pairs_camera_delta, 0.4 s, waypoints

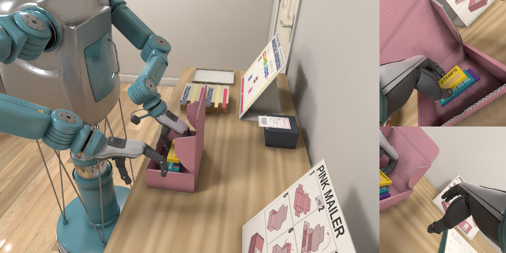R -111 119 745, 34 78 53, 94 -29 -17, 80, tips 15 -1 125, 21 94 125, 4 94 125. L -45 73 994, -1 83 56, -99 -10 13, 34, tips 17 -22 124, 22 -71 125, 4 -72 125. Base. Camera 1489, 1 -83 -56

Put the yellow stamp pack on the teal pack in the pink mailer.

R: position x=+0 y=+0 z=+0 grip=+1 thumb thumb_x=+0 thumb_y=+0 thumb_z=+0 index index_x=+0 index_y=+0 index_z=+0 middle middle_x=+1 middle_y=+0 middle_z=+0 | L: position x=+2 y=+19 z=+13 rotation rx=-0.4 ry=+0.3 rz=-0.1 grip=-14 thumb thumb_x=+1 thumb_y=-18 thumb_z=-4 index index_x=-1 index_y=+12 index_z=-3 middle middle_x=+0 middle_y=+6 middle_z=-2 | base forward=+0 left=+0 turn_left=+0.0
